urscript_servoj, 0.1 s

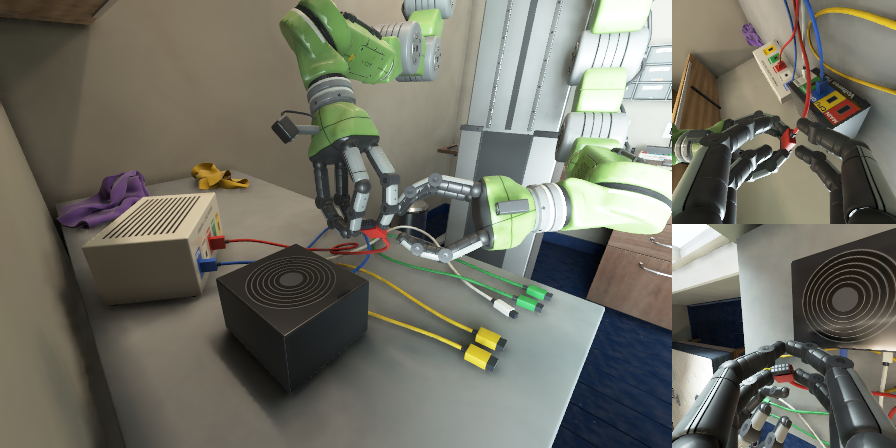R joints -17 26 55 14 52 -94 137, 649 84 165, 15 46 -87, 0 -88 -47, 0, tips 18 -4 146, 18 9 146, -18 18 146, -18 -20 146. L joints 17 -11 33 70 102 -84 -90, 586 109 153, 59 -79 -18, 31 43 -85, 27, tips 18 21 147, 18 -21 146, -18 -21 146, -18 21 146. Torso joints 745. Base. Camera 913 319 325, -62 -66 -41, -72 69 -2
servoj([-0.3015, 0.4614, 0.9588, 0.2519, 0.9112, -1.6466, 2.3874]) # right
rq_move(255) # right
set_thumb([0.018, -0.004, 0.146]) # right
set_index([0.018, 0.009, 0.146]) # right
set_middle([-0.018, 0.018, 0.146]) # right
set_ring([-0.018, -0.020, 0.146]) # right
servoj([0.2964, -0.1886, 0.5705, 1.2301, 1.7874, -1.4647, -1.5729]) # left
rq_move(201) # left
set_thumb([0.018, 0.021, 0.147]) # left
set_index([0.018, -0.021, 0.146]) # left
set_middle([-0.018, -0.021, 0.146]) # left
set_ring([-0.018, 0.021, 0.146]) # left
set_torso([0.745])
set_base([0.000, 0.000, 0.0000])

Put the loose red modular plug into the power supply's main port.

servoj([-0.3013, 0.4614, 0.9590, 0.2516, 0.9122, -1.6469, 2.3879]) # right
set_thumb([0.018, -0.002, 0.144]) # right
set_index([0.018, 0.005, 0.145]) # right
set_middle([-0.018, 0.014, 0.145]) # right
set_ring([-0.018, -0.015, 0.145]) # right
servoj([0.3064, -0.0781, 0.4317, 1.1217, 1.9911, -1.4827, -1.9187]) # left
set_index([0.018, -0.022, 0.147]) # left
set_ring([-0.018, 0.022, 0.146]) # left
